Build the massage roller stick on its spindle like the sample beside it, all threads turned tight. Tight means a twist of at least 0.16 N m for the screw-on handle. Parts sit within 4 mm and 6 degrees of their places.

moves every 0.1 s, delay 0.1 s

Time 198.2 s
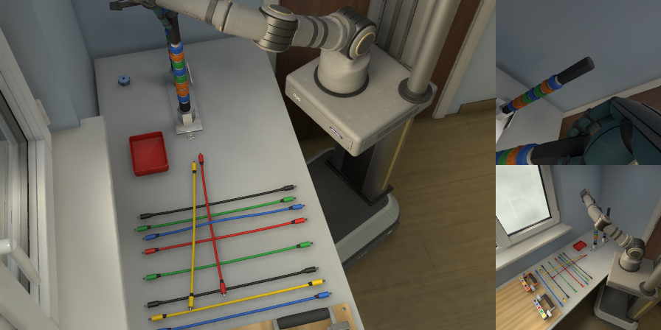C555 R453737522520598496521500598021t512521604i520553605m506555605e516710485

R499500500499498500500t500499500i500501500m500501500
R500500500499495501500t500499500i500501500m500501500
R502499500497479502500t500498500i499502500m500502500e523488480
R505498499495461503500t500498500i500503500m500502500
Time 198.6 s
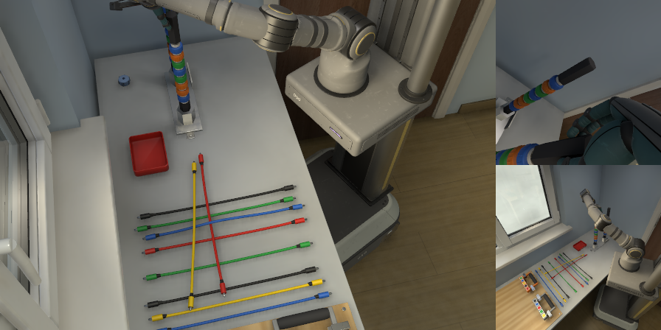C555 R453737522520598496519500598024t512519605i520554605m506557606e516709484

R505498499493445503500t500495499i500506500m500506499
R503499499491438502500t500491500i500511501m500511500
R500500500490434500500t501493500i500510500m500509500
R499501500490434499500t501497500
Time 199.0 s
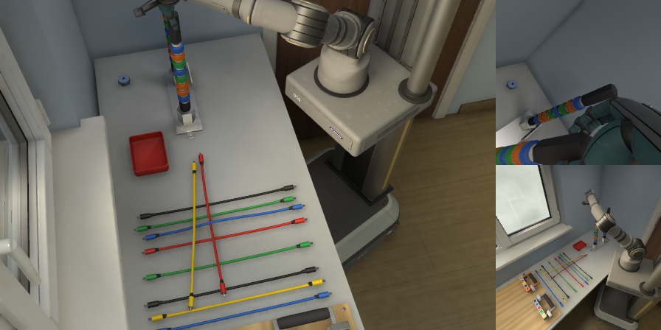C555 R455736522519598499459509591035t512514604i520561605m506563605e533697477

R498501499491434497500e527460553
R498500499492434495500m499500500
R498499499494433493500
R499498498495433492500
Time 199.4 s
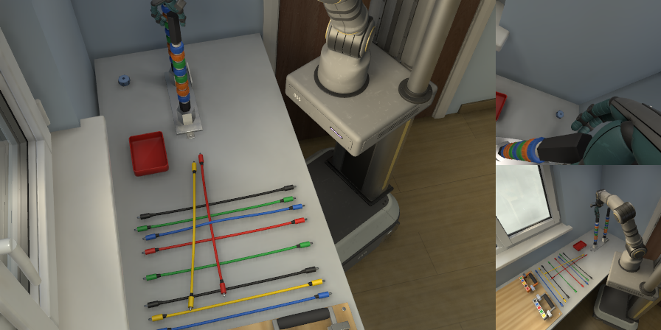C555 R454737522522597504406520527044t513511604i520567605m506568606e545681495

R499498497497433491500
R500499497499433490500e464515509
R501500497500432492500
R502501497501432494500
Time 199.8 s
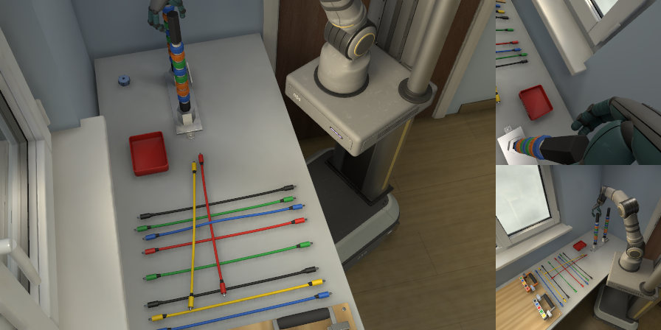C555 R454736521523595521422531446044t513511604i520567605m505568606e537682505

R503501499501432497500
R504501500501432499500
R504500500500433499500
R504500501500435499500t500503500i500497500m500497499
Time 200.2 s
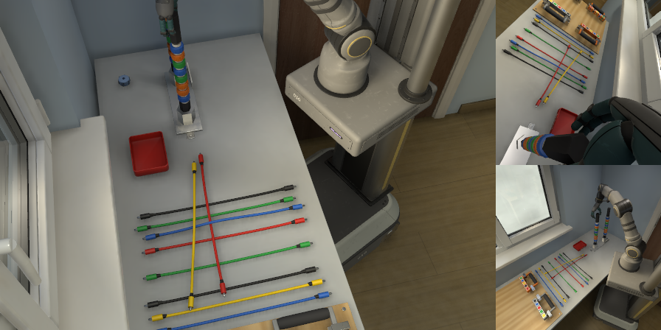C555 R455736521502594534494534406044t513511604i520567605m505568606e527687508

R503500501500443500500t500505500i500495500m500495499
R502500501500455500500m500495500e493505498
R501500501500474500500t500504500i500495500m500496500
Rt500504500i500496500m500496500
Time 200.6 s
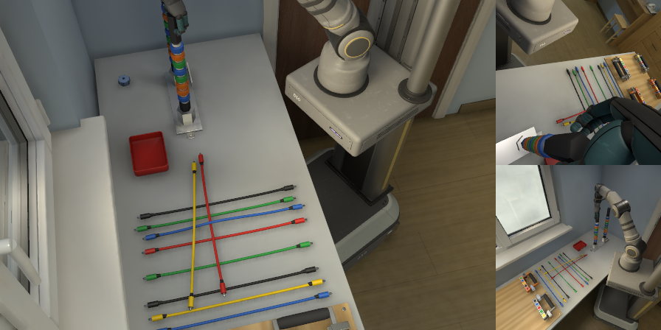C555 R455736521478594526559534427036t513515604i520563605m505564605e524690509

Ri500496500m500495500
Rt500503500i500496500
R500499500500501500500t500504500i500496500m500496500
R500499500500503500500t500501500i500501500m501500500
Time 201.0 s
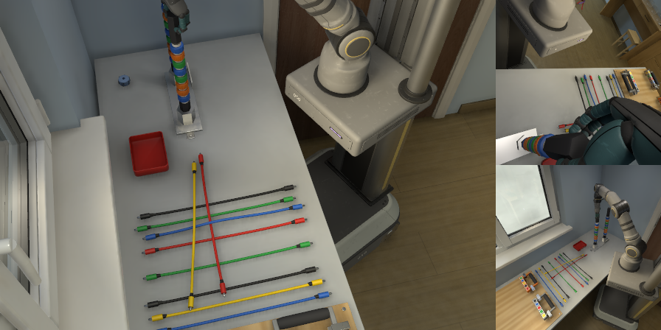C555 R455736521476594524566534433029t513518604i520559605m505559605e523691509

R499499499500512500500t500509498i500497499m500496498
R498500499500524500500t501518495i499492498m500492497
R497500499500541500500t502523493i499489497m499489496
R497500499500555500500m499489496
